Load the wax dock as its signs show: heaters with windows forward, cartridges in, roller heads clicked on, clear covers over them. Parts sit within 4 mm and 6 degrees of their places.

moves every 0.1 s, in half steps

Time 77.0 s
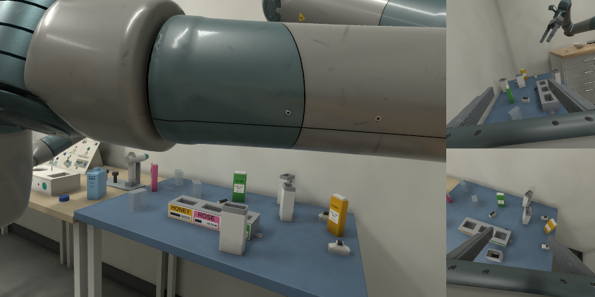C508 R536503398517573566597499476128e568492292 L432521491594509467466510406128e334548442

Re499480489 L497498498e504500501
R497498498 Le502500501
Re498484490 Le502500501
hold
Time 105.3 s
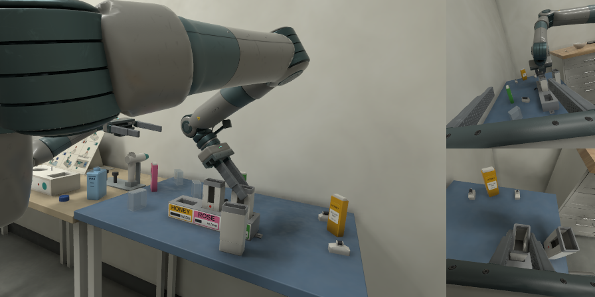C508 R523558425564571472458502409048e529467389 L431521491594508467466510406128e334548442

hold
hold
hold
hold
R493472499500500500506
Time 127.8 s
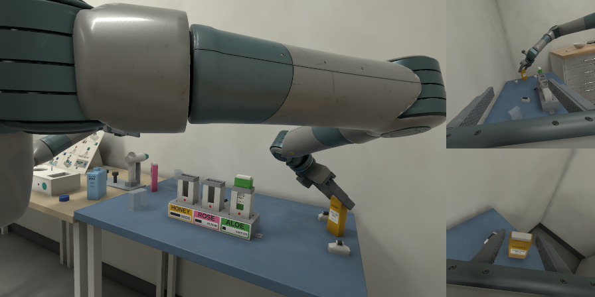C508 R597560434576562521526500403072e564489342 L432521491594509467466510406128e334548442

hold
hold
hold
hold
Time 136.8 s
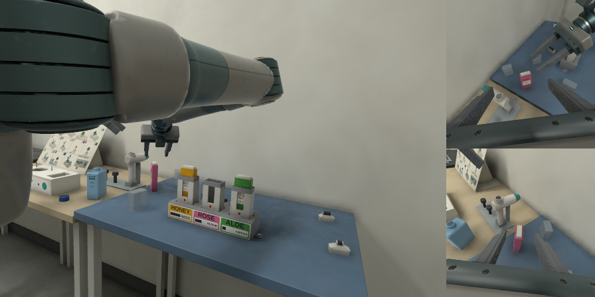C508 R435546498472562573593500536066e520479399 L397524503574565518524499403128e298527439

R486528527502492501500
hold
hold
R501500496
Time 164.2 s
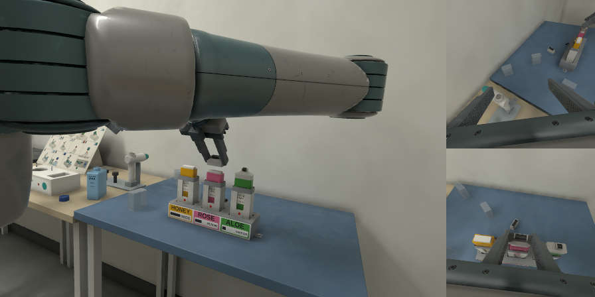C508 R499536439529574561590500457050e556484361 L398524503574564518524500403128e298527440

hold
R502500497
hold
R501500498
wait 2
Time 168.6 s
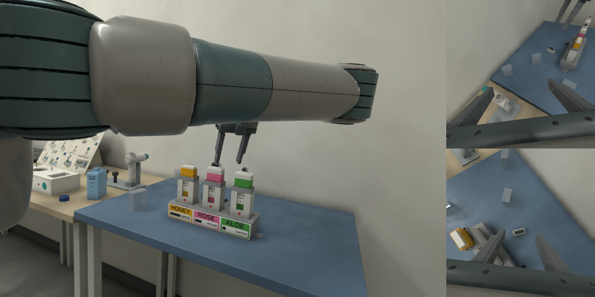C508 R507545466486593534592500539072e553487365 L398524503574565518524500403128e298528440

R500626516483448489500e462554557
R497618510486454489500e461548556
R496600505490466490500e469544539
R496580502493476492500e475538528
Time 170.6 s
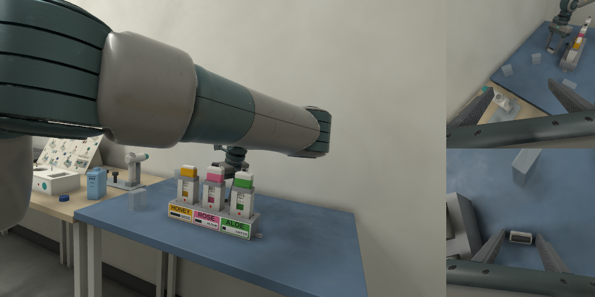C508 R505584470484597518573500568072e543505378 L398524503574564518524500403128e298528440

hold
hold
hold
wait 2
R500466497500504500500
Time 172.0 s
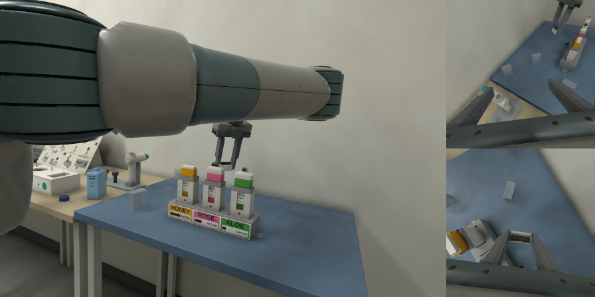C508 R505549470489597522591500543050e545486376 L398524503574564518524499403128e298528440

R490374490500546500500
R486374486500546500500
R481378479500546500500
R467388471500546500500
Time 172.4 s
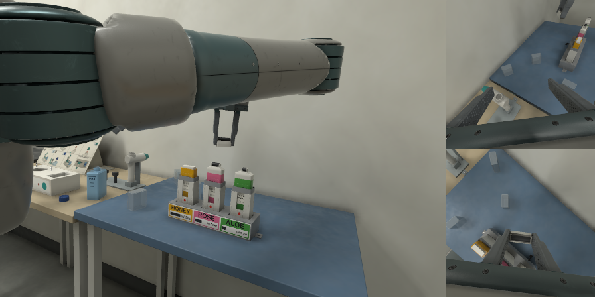C508 R502524468497597525599500512050e543473376 L398524503574564518524499403128e298528440

R451406458500546500500
R434450445500546500500
R423498436499544502500
R422546435499542502500
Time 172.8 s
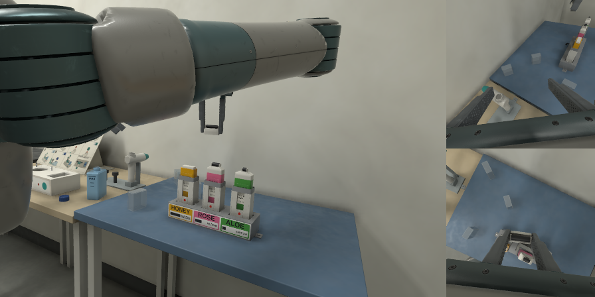C508 R490517458504597525599500484050e541464376 L398524503574564518524500403128e298528440

R428570440499540502500e489508520
R437582444499536502500
R446580452499532502500
R459574462499524502500
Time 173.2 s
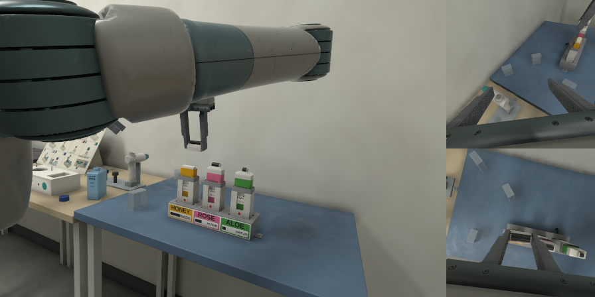C508 R479531449509597523593500463050e539466379 L398524503574564518524500403128e298527440

R470562473499516502500
R484538485
R493518489
hold
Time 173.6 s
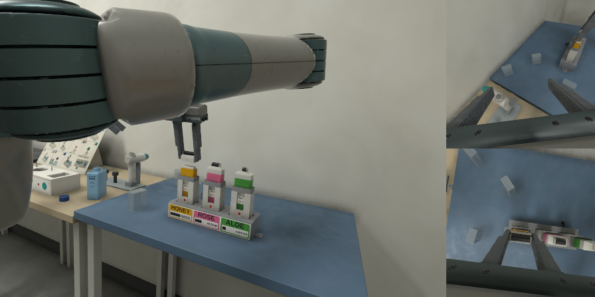C508 R476538447510597522591500458050e538470382 L398524503574564518524499403128e298528440

hold
R501498498
R503500500
R503506500
R504514498
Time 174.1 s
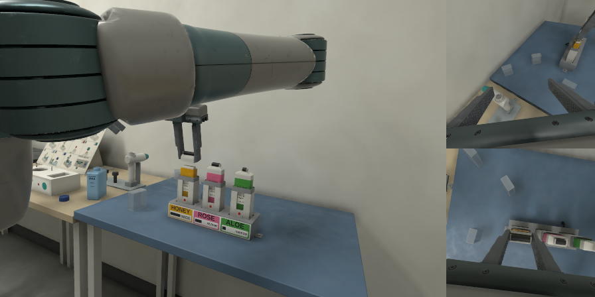C508 R476538447510597522591500458050e538470382 L398524503574564518524500403128e298528440

R502520497
R502522497
R501530496
R500536497499500502500
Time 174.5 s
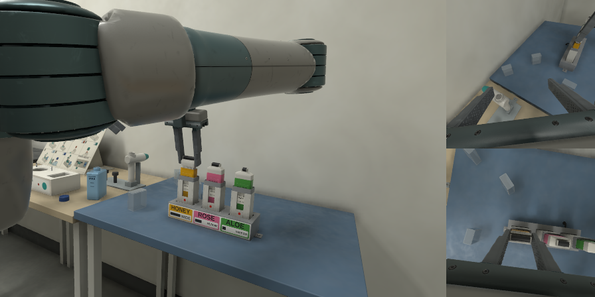C508 R477542447510597522591500458050e538473382 L398524503574564518524500403128e298528440

R500540497
R501548498496500502500
R502546497
R502538497
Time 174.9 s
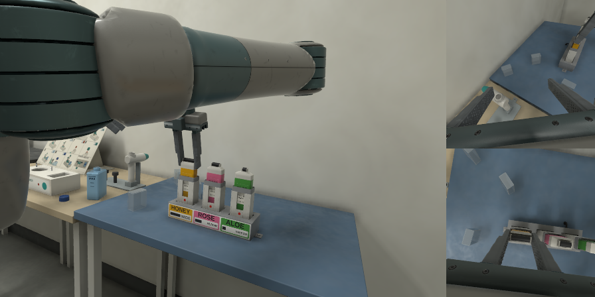C508 R476543447510597523591500458050e539474382 L397524502574564518524500403128e298528440

R502522497496500502500
R502506497497500500500e496494502
R501502498
hold
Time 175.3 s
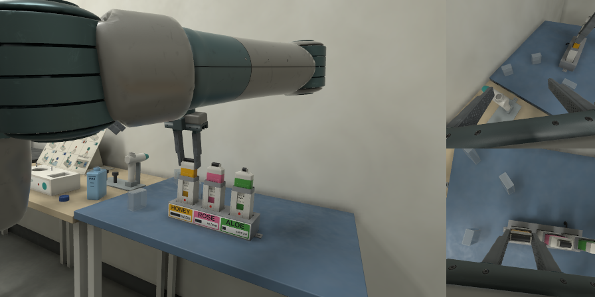C508 R477543447510597522591500458050e538473382 L398524503574564518524499403128e299528440

R501502496
R501502496500500500500
hold
R501502496500500500516
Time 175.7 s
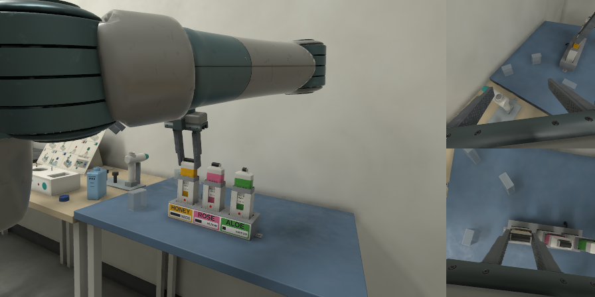C508 R477543447510597522591500458050e538473382 L398524503574564518524500403128e298528440

hold
hold
hold
hold
hold
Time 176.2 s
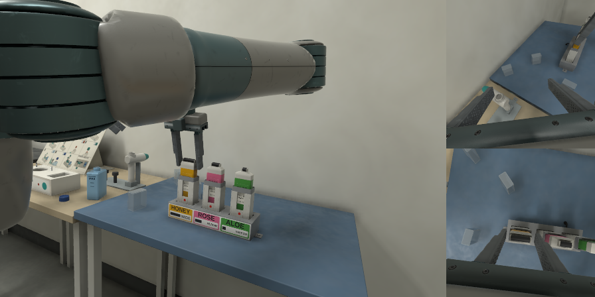C508 R477544447510597522591500458066e538473382 L398524503574564518524500403128e298528440

R501498498
hold
R501484498500500500512 L489498501
R500458497 L466498511503500500500
R497430507504504498500 L443498521
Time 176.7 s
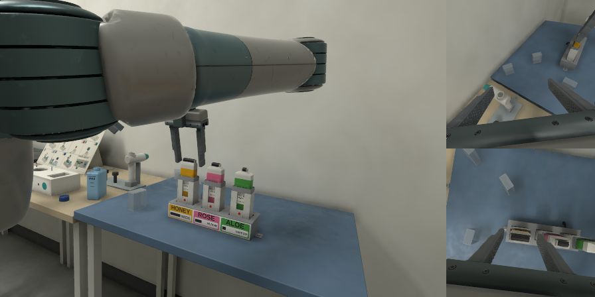C508 R477540447510597522591500458078e538471382 L394524504574564519524500403128e297527439

R491410524508512496500 L425498527
R487424551513524493500 L422498527
R485462583519534489500 L428498527
R488512601524542483500 L448498520
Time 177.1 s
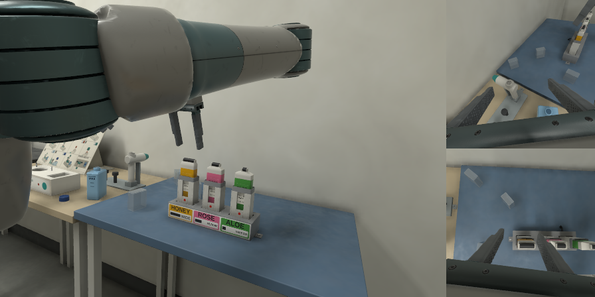C508 R474529458519594528583500445078e532464386 L381524509575564519524501403128e291526436

R492546606526548480500
R494566600527550476500
R499576591526552474500e385540582
R499582584525552472500 L501498496
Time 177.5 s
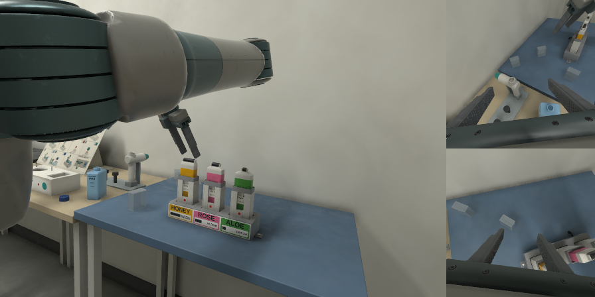C508 R473541476541585532562499422078e514468400 L379524510574564519524501403128e290525436

R500586580522552472500
R500588574518548471500
R502586565516542474500
R502576552512532479500
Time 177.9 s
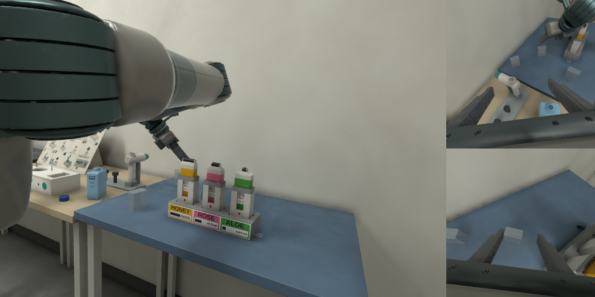C508 R473556489563574524537499407078e491481412 L379524510574564519524501403128e290525436

R504566539508522483500
R504548527506512489500
hold
R503510502
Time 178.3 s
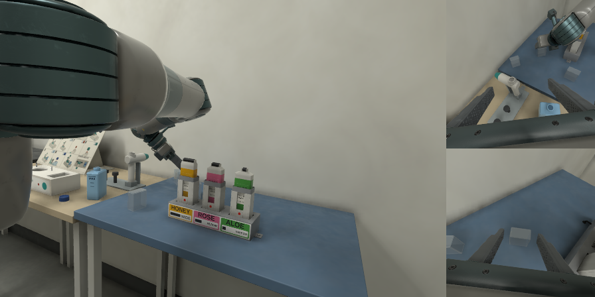C508 R473564494569569521529500404078e478491416 L379524510574564519524501403128e290525436

hold
hold
R501498496500500500500
R508512499
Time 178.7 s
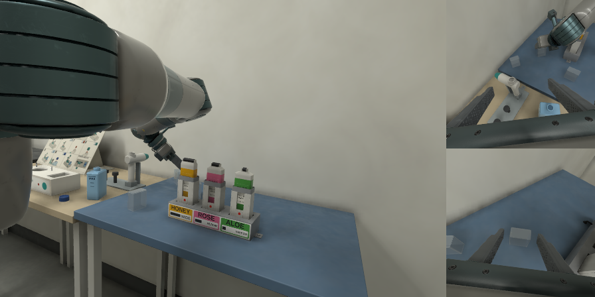C508 R474564494569569521530500404078e478491416 L379524510574564519524501403128e290525436

R523536503
R536554506
R538558507
R532544505
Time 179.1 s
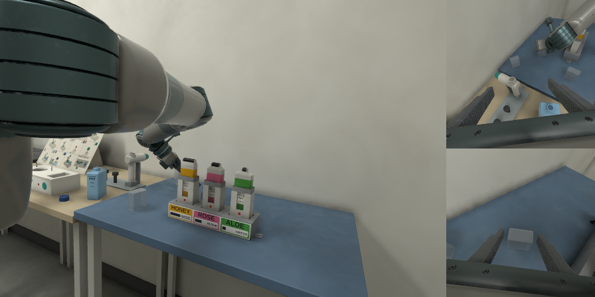C508 R479573495569569521529500404078e479496415 L379524510574564519524501403128e290525436

R520530503
R512514502
hold
hold
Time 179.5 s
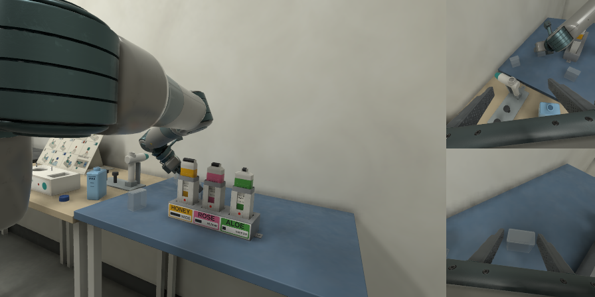C508 R481576496569569521529500404078e480499415 L379524510574564519524501403128e290525436

hold
hold
hold
R501496496
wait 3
R501498496500500500476
hold
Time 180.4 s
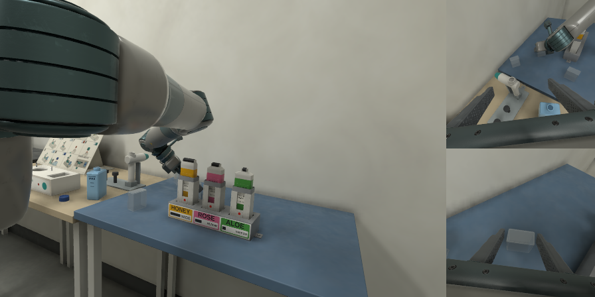C508 R481576496569569521529500404060e480499415 L379524510574564519524501403128e290525436

hold
hold
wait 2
R502468497
R503438493502496501500
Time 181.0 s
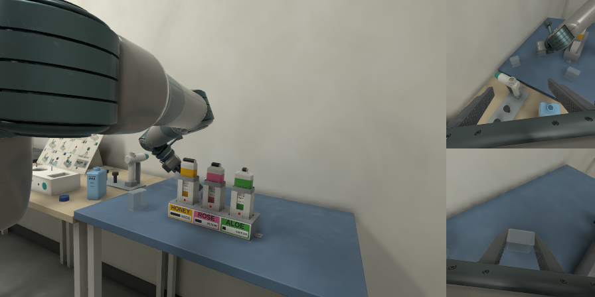C508 R481574496569569521530500404057e480499415 L379524510574564519524500403128e290525436

R507402485502488501500
R510386472500478500500
R514378460500472500500
R518380448500466500500
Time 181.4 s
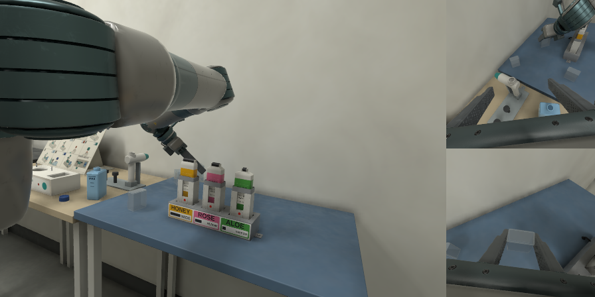C508 R483554491565569531542501409057e492483412 L379524510575564519524501403128e290525436

R523388436499464502500e606398444
R526396426497462500500
R527404414497460500500
R530412408498460499500
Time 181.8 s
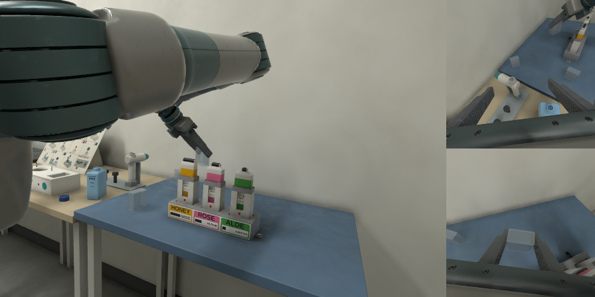C508 R487536478556569546563500422057e512466401 L379524510575564519524500403128e290525436

R533420401500460500500
R534428397500460500500
R535438389499460502500e605456384
R536448385497462500500e601464376
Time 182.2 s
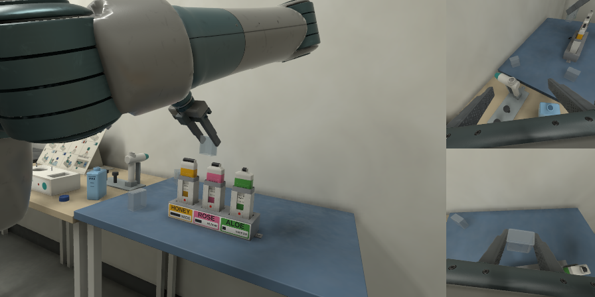C508 R493524460543569558580501440057e532456382 L379524510575564519524500403128e290525436

R536462385497466500500e593480377
R535476392498472499500e584496385
R528498410500478500500e565512409
R522516433500486500500
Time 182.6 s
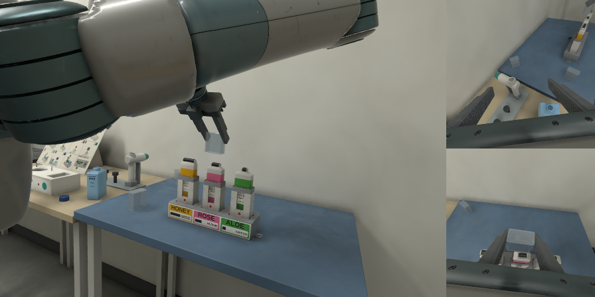C508 R498520444533569564589500454057e547453361 L379524510575564519524501403128e290525436

R513520462499492502500
R507512482
hold
hold
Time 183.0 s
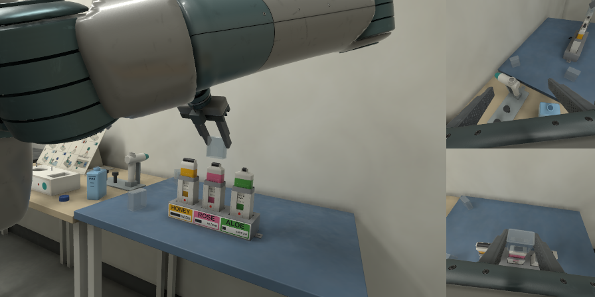C508 R499523440531569565590501457057e551456356 L379524510574564519524500403128e290525436

hold
R501506496498500499500
R504514495
R504522495
R502524497
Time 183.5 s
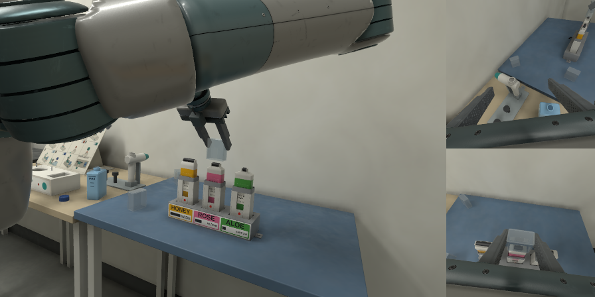C508 R499525439531570565590500457057e551457357 L379524510574564519524501403128e290525436

R501526496
R500532497
R500542497e496522517
R500550497e497530520
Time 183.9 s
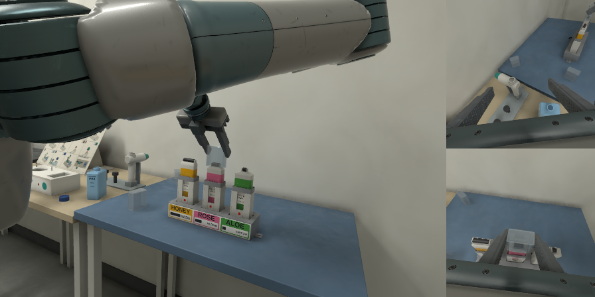C508 R499531439531570564590500457057e552461359 L379524510574564519524501403128e290525436

R500552497e497532520
R500548497
R501536498
R502526497
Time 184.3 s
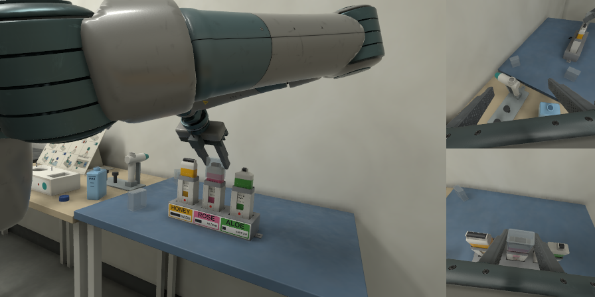C508 R499540439531570564590500457057e552466362 L379524510574564519524501403128e290525436

hold
hold
R500502497
hold
hold
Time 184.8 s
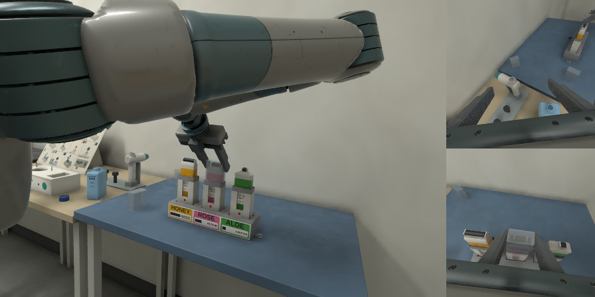C508 R499541439531569565590500457057e552467362 L379524510574564519524501403128e290525436

R500502497500500500515
hold
hold
hold
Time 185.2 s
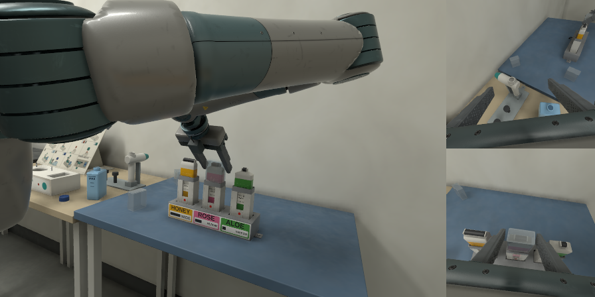C508 R499542439531570565590500457072e552468362 L379524510574564519524501403128e290525436

hold
hold
R501498498
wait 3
R491476483
R477452468
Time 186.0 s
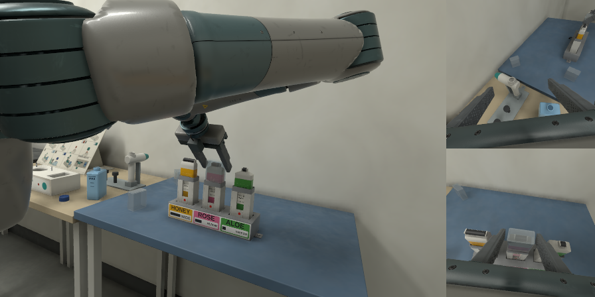C508 R499541439531570565590500457072e552467362 L379524510574564519524501403128e290525436

R451432456500502500500e475444516
R427432454e449432541
R401452467497504500500e422438578
R382478485496504502500e399458607
